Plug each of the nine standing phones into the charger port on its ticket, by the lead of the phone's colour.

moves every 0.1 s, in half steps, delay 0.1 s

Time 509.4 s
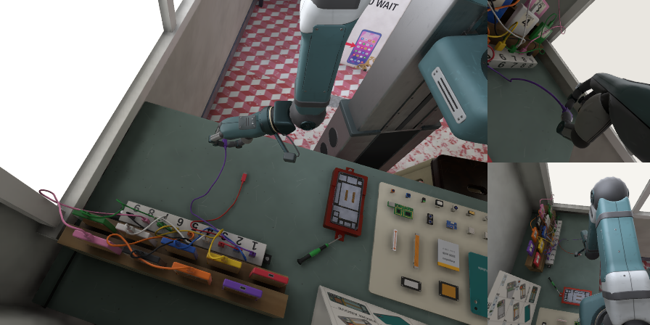C563 R501670348466594507406466504001t519535606i521556608m506545563e542542347

R515466467469514508500
R513468466469514508500
R511470465468514510500
R512470464466512509500
R513470462466512509500
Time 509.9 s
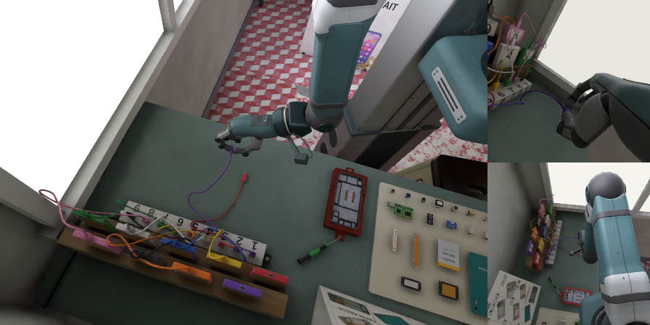C563 R504661338458589484411463527001t519535606i521556608m506545563e543538342

R514470460466510509500
R513472457465508511500
R513472457465508511500
R515474454466506509500
R514474451464504508500
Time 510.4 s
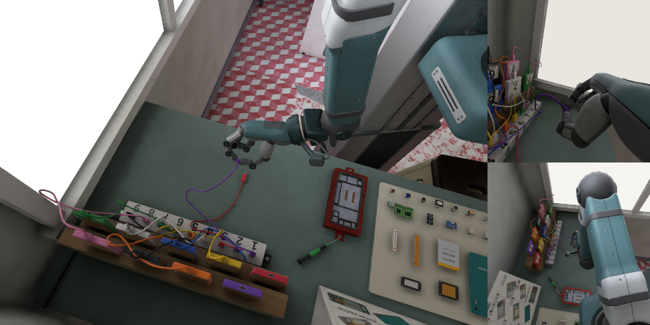C563 R508653326448576461417467545001t519535606i521556608m506545563e543537336

R514476447464502508500
R516476443465500507500t504512493
R516478439463498506500
R518480431463494506500
R522482423464492504500
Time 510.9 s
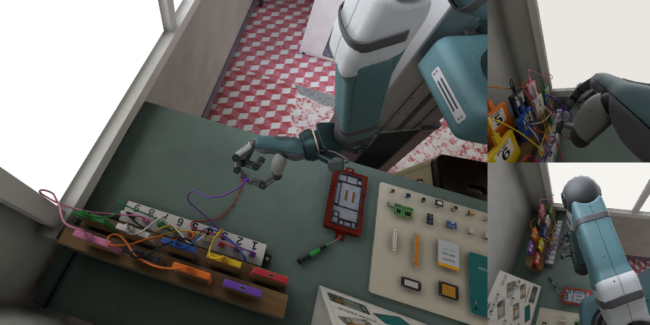C563 R513645307445553435418481554001t520534606i521556608m506545563e543539324

R523484417465488502500
R524486411466486500500
R522488410469484499500
R519490424475486500500
R515494445480490499500
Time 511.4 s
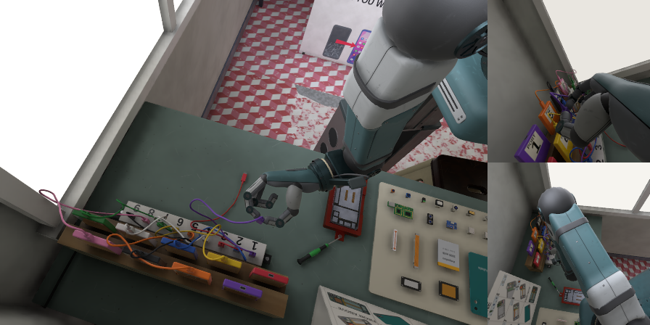C563 R518641287453534418412494548001t520534606i521556608m506545563e547542309

R509496471489494499500
hold
R501500498
hold
hold
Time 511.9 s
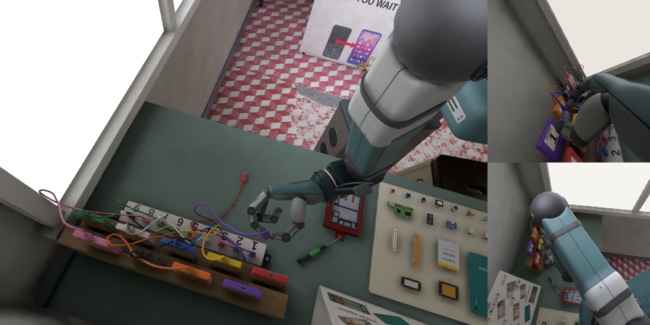C563 R519641283456531416411497546001t520534606i521556608m506545563e548543306

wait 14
R494502486500498500500
R485502472501496498500
R480504460502494496500
R478504452502492496500
R477504449504492497500
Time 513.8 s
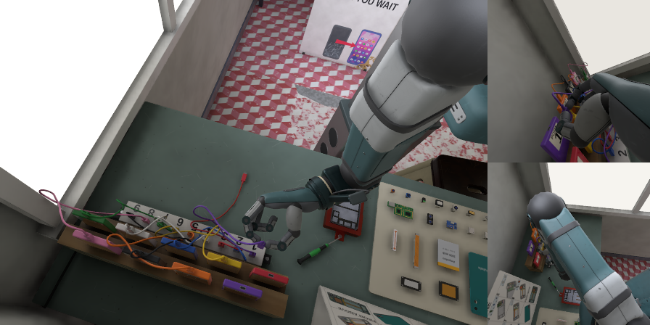C563 R515642275460532414409498541001t520534606i521556608m506545563e550541303

R477504449504492497500
R477506449502492496500
R477508454502494496500
R484512467504496497500
R491516479503496499500
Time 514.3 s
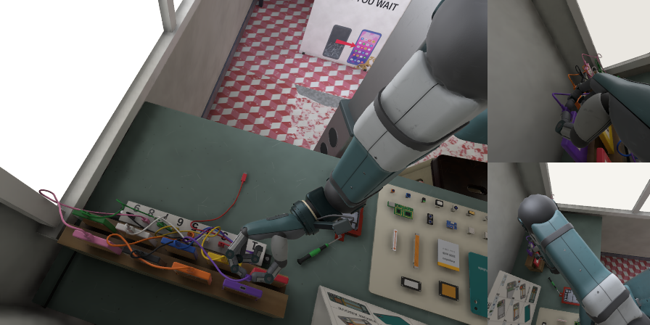C563 R510644263466535413407499536001t520534606i521556608m506545563e553540298

hold
hold
hold
R500500500
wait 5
R502502501
R501504503
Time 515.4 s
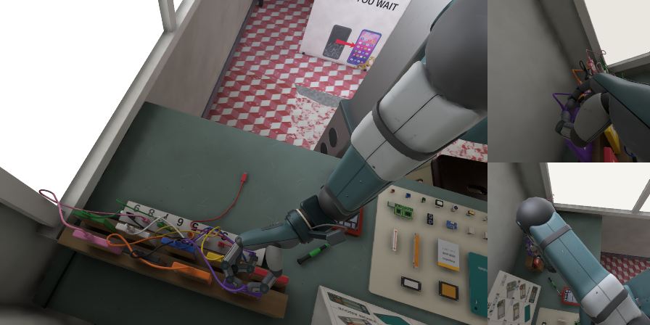C563 R509646261467536412406499535001t520534606i521556608m506545563e553542298

hold
hold
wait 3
R500502500
R499504497
R499506497
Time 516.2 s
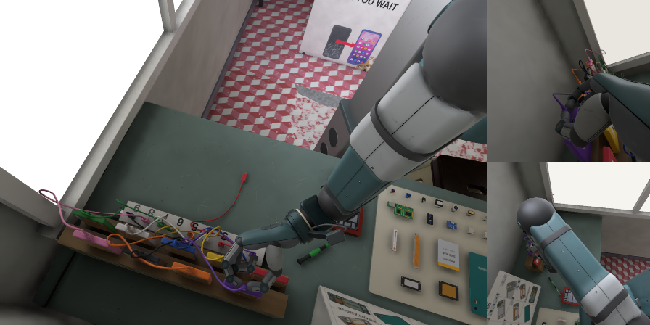C563 R509646262467535413406499535001t520534606i521557608m506545563e552543298

R500506500
R500506500
hold
hold
R500504500
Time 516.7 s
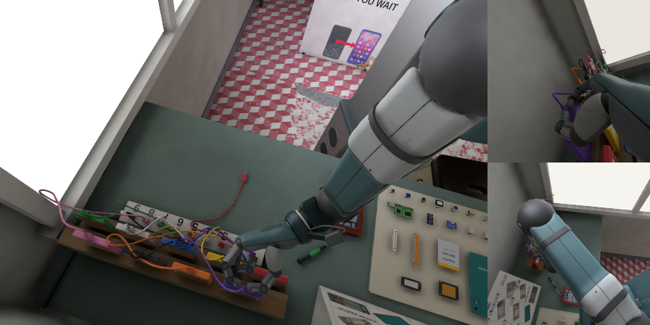C563 R509647261467535412406499535001t521534606i521557608m506545563e552543297

hold
hold
Rt501517490i501485491
R502502501t501520488i502482489
Rt501521487i502481488
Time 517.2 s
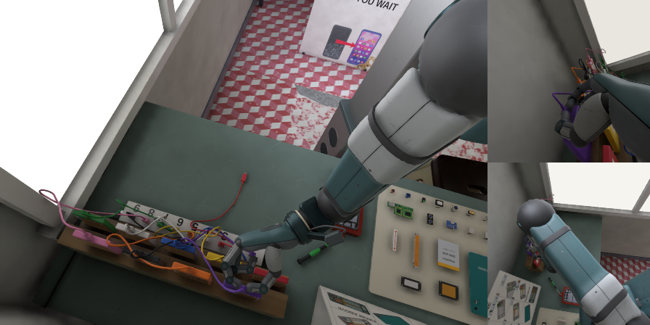C563 R509647261467535412406499535001t521535606i519557608m506545563e552543297

R502504501i504481488
R503506499
R503508499
R502510501
R502512501
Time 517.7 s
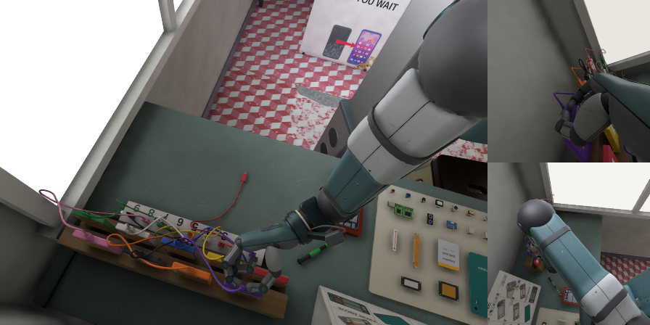C563 R509647261467535412406499535001t522535606i518557609m506545563e552544297

R503512499
R503512499
R503512499
R502514501
hold
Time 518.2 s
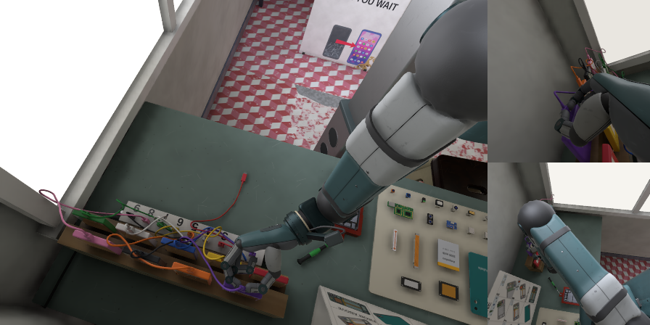C563 R509648261467535412406499535000t523536606i518557609m506545563e552545297

hold
R504514500t498519487i504480486
R504518500
R504520500t498519488i505479485
R503516499
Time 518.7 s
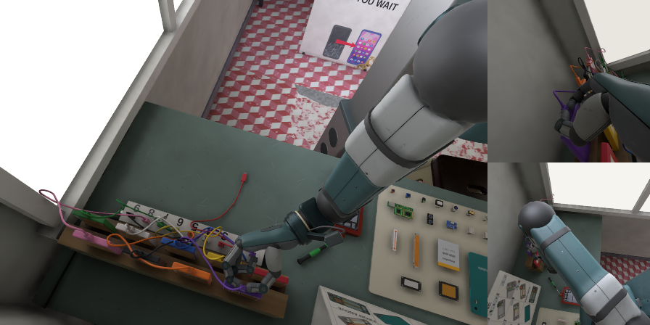C563 R510649261467535412406498535001t522536606i519557609m506545563e552546297

hold
hold
hold
hold
R503506499t499515491i504484489
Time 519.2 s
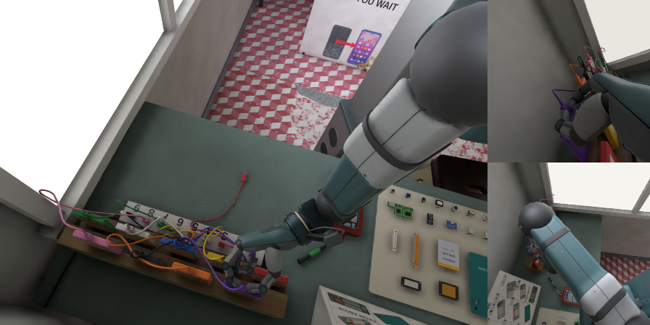C563 R509650261467535412406498535001t522536606i518557609m506545563e552547297

R503502499t499505497i501494497
R503500499t500499500i500501500
Rt501496501i500503500
Rt500494502i499505500
Rt497494502i499506499m500499505
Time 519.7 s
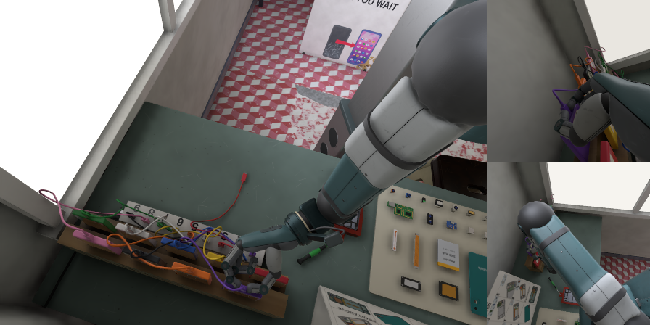C563 R510649261467535412406499535004t523533606i518560609m506545563e552546297

Rt496498500m500500506
Ri500501499m500500506
Rt498501499m500500506
Rm500499504
R505498516500502500500m500499504
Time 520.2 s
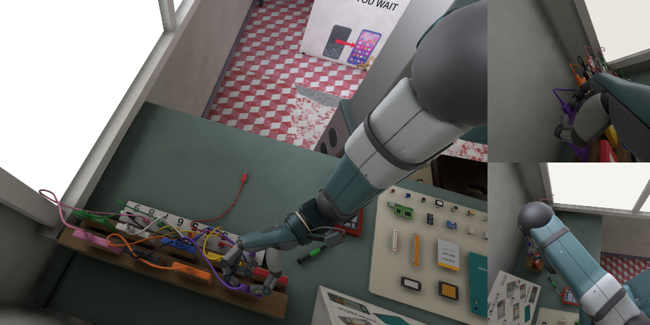C563 R510650261467535412406499535009t518530607i518564608m506544572e552546297

R514494541501506498500m500500502
R524492567506510497500
R528494585512512495500
R532498594517512493500t499500500
R532502594521512491500t499499500i500501500
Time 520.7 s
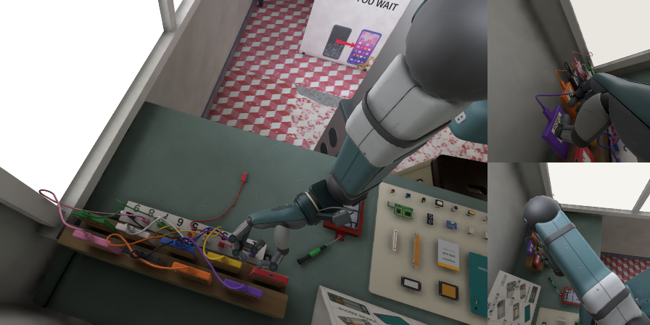C563 R515649277462542417409500541008t518530607i518564608m506544574e549542305

R529512592523512490500
R522526591528510490500
R514538589532508490500
R507548585534506491500
R503554581534504491500
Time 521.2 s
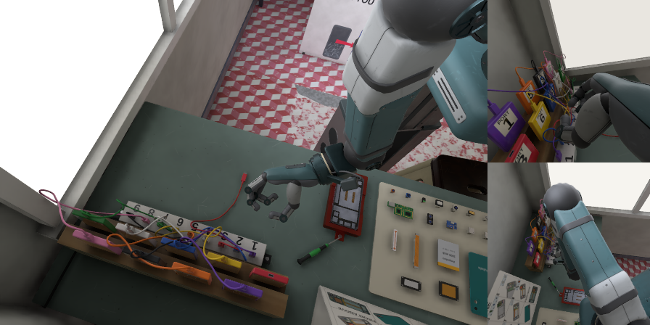C563 R521656302460564434413496549010t517530607i518565608m506544574e544541319

R499560576534500491500
R497564575535498489500
R495566574533498488500
R493566573532496487500
R492568572532494487500
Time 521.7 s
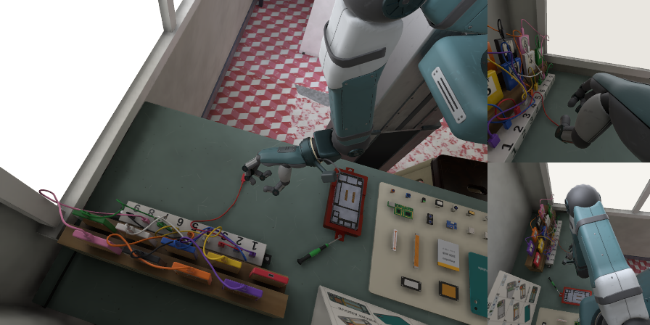C563 R521675324469586460411489545010t517530607i518565608m506544574e540550334

R492568572530494486500
R492568571528492485500
R493560562525492486500
R495546549520494488500
R497528532513496493500
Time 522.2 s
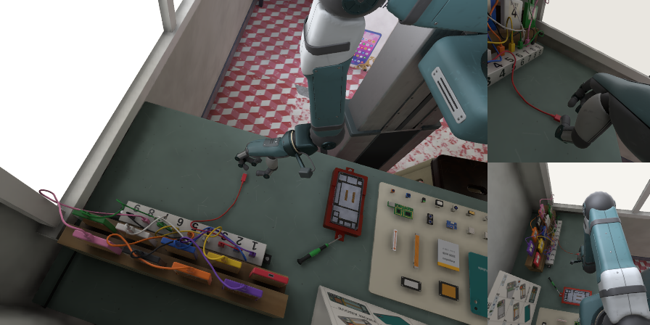C563 R519692341482596480407491536010t517530607i518565608m506544574e539559346

R499510515
hold
hold
R498502499500500500500
R489510487501494498500
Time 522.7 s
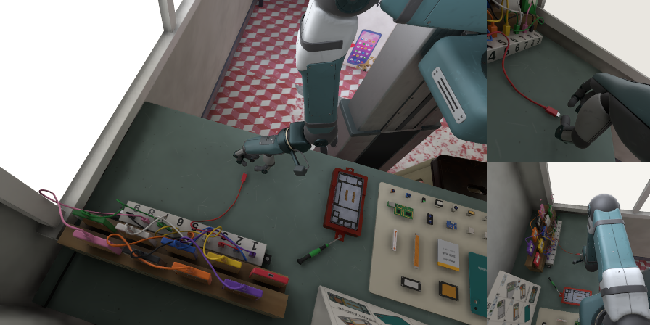C563 R519694343484597482407491535010t517530607i518565608m506544574e539560348

R480520474503490499500
R479528471503490499500
R483532477503492499500
R491526486
R497516496
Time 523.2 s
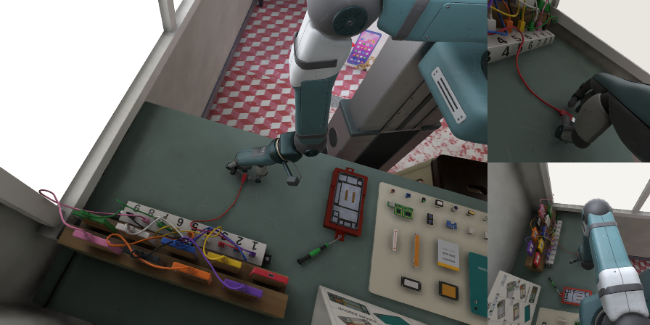C563 R515701338486597482404491528010t517530607i518565608m506544574e538565343

R500510500500500500500
R500508500
hold
hold
Rt500504501i501494500
hold
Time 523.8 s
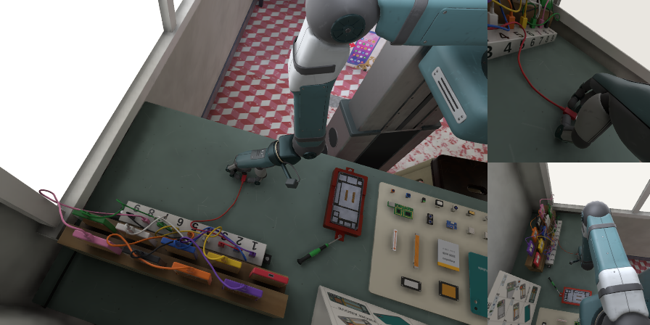C563 R515702338486597482404491528008t518531606i518564608m506544574e538567343

Ri500494500
Ri500494500
Rt500501501i501494500
Rt500498500i501498498
Rm500500498
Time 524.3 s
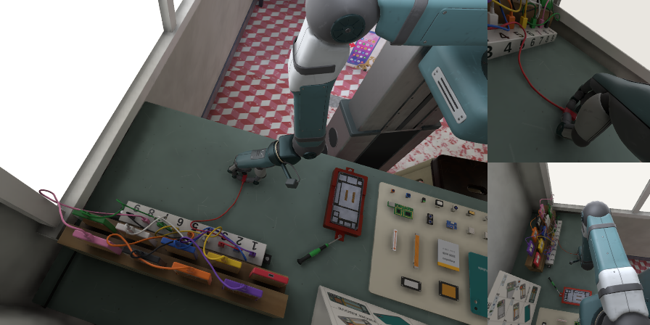C563 R515702338486597482404491528002t518533606i519557609m506544574e538567343

Ri500499498m500500497
Rt500502500i500497499m500500497
Rm500500497
Rm500500497
R500502500502498501500t500502500i500496499
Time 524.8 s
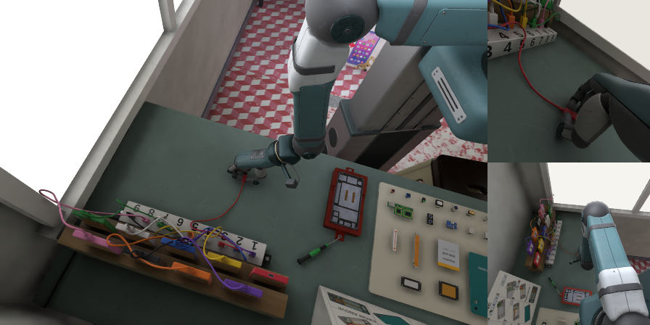C563 R515702338486597482404491528002t518534605i519557608m506544570e538567343

R498504499510488498500t500506498i501493497
R498504499520478497500t501510496i502489494m500500498
R498504499524472497500t501510495i503488493m500500497
R500504500526470498500t501511495m500500497
R500504500526470498500t500511495i502488493m500500497
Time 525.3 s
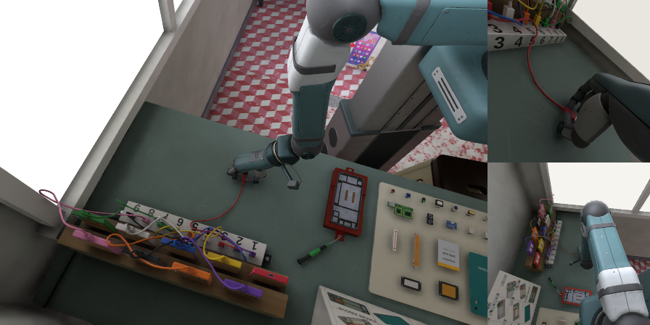C563 R515702338490599494401490511001t519535605i520557608m506544566e538565342

R501504498525470500500
R501504498524470501500
R503504499526470502500m500501498
R503504499526470502500
R503506499525470504500
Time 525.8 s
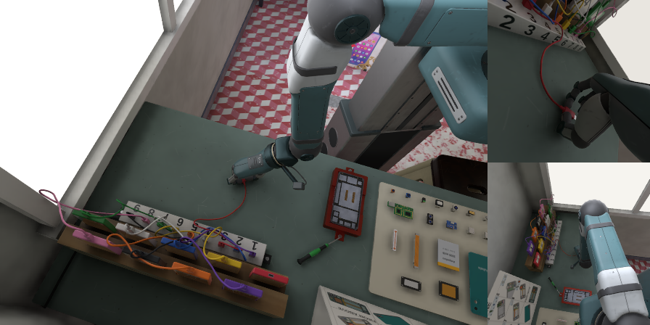C563 R514702338487598515402490481001t518535605i523556608m506545563e538565340

R503506499526472507500
R504506500528472508500
R504506500527472509500
R504508500527472509500
R504508500528474512500t503511494
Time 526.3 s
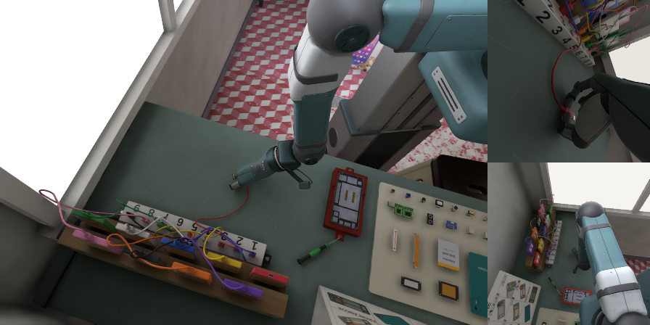C563 R513701339472590533412491453001t518535606i523556608m506545562e538568338

R504508502528474515500
R505508503528476515500
R505510503527478514500
R505510503518486509500
hold
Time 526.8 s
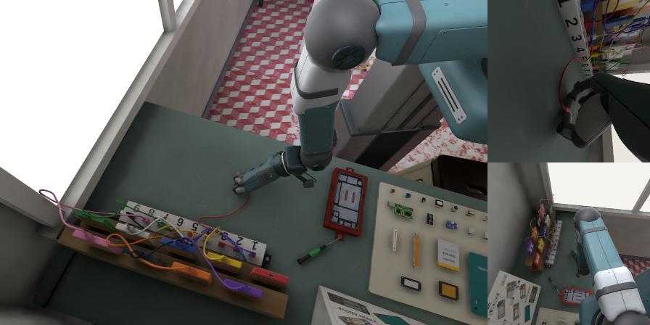C563 R513701339454577544424492436001t518535606i523556608m506545562e539573336

hold
hold
hold
R502480501496504495500
R501450498488510494500
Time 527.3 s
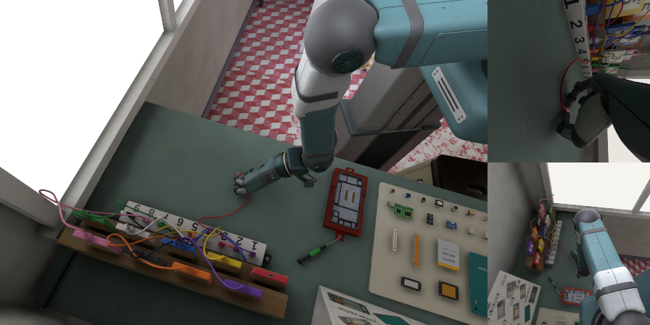C563 R513699339455578544423492436001t519535606i523556608m506545562e538572336

R497434496479516496500
R502436492472520497500t503508496i498491495
R503446490470522498500t502505498i497494497
R504456488469522499500
R505460487469522499500
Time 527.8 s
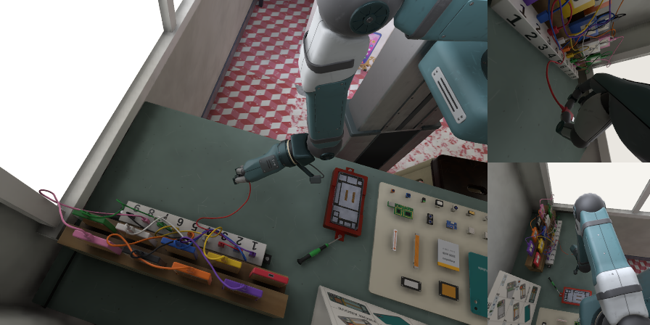C563 R514684336464588530413480454002t520534606i519556608m506545562e539555336

R505464487469522499500
R506466488469522499500t500505497i500495497
R507468486468522501500
R508470484468520501500
R510472481468520501500
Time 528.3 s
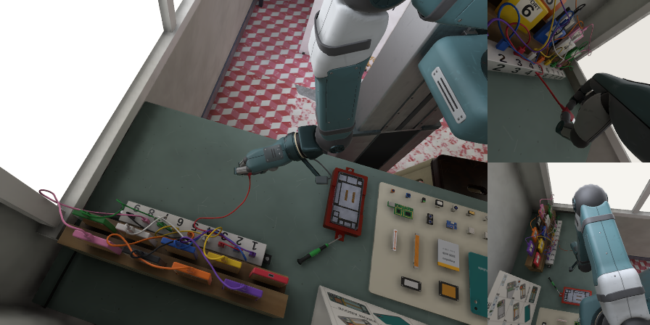C563 R516675331468594509407470480002t520534606i518557608m506545562e540547335

R510472481468518501500
R511474479467518503500
R513474475467518503500
R512474472467516503500t500506497i501494497
R515476472465516502500t500505498i501495498
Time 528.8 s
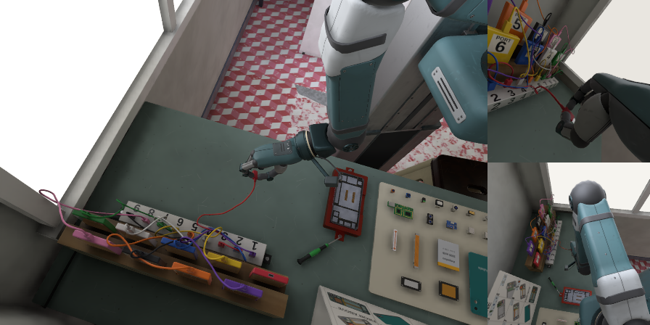C563 R519668324466593485406466506002t520534606i518557608m506545562e541544332

R515478472464516504500
R516480470464514504500t500507497i501493497
R515480467464512504500t500506497i501494497
R516480465464512504500i501495497
R516482465462510503500i501494497
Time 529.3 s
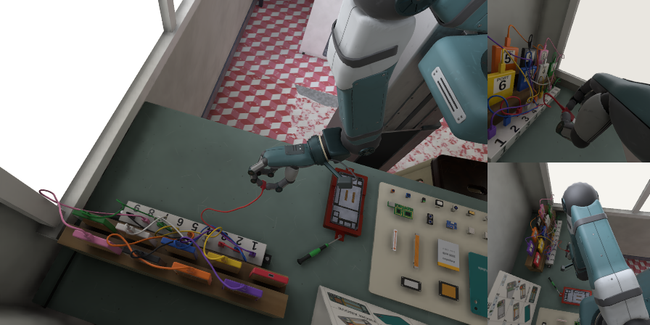C563 R523661314459581458410471531002t519534606i518556609m506545562e542545326

R518482462462508503500t500507496i501493496
R519484460462506503500t501509496i502492496
R518486457461504502500t501510495i502491495
R518486453462502500500t500509496i501492496
R518488448462500500500t500505497i500495497
